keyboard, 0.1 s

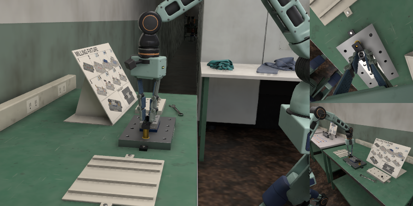R -15 295 1010, 0 100 0, -91 0 41, 20. Base. Camera 387, 1 25 97, 100 -3 0

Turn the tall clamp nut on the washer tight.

> q11
